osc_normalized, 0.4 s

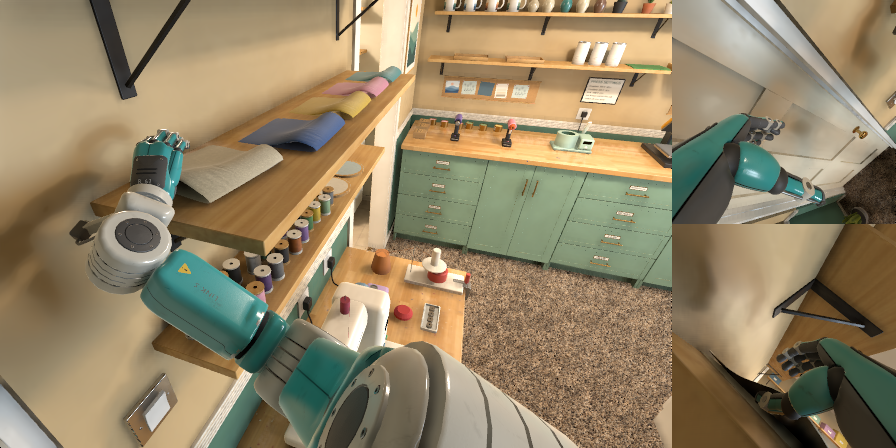R 386 -402 1591, 39 -84 -38, 16 -34 93, 33, tips 10 9 82, 14 53 83, 3 51 83, -8 51 81, -18 52 72. L 299 -39 1709, 0 0 -100, -100 0 0, 63, tips 10 8 81, 14 -69 82, 3 -70 83, -8 -70 80, -19 -69 68. Head -70 33. Camera 46 -87 1766, 28 -79 -54, -94 -34 0

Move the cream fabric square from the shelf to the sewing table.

[-0.001, 0.001, -0.020, 0.000, 0.000, 0.000, 0.47, 0.000, 0.036, 0.000, 0.000, -0.055, 0.000, 0.000, -0.040, 0.000, 0.000, -0.047, 0.000, -0.001, -0.042, 0.000, -0.002, -0.001, 0.000, 0.000, 0.000, 0.000, -1.00, 0.000, 0.000, 0.000, 0.000, 0.000, 0.000, 0.000, 0.000, 0.000, 0.000, 0.000, 0.000, 0.000, 0.000, 0.000, 0.000, 0.000]
